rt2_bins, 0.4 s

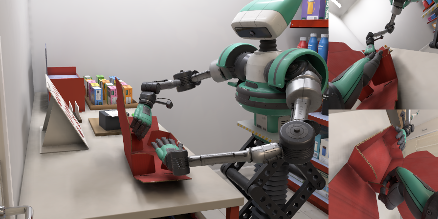R 512 -129 940, 45 -12 -88, 7 99 -10, 0, tips 19 37 106, 19 51 107, 7 45 63, -10 43 56, -22 41 51. L 451 110 906, -5 -60 -80, 9 79 -61, 28, tips 55 -105 73, 27 -143 97, 4 -153 102, -18 -145 97, -40 -123 85. Base. Camera 840 1270 1379, -29 -93 -22, -95 30 1

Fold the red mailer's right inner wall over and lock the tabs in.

0 128 128 127 129 127 128 255 128 128 128 128 128 128 128 128 128 128 128 128 128 128 128 139 123 123 129 137 128 177 128 128 129 128 128 128 128 128 128 128 128 128 128 128 128 128 128 128
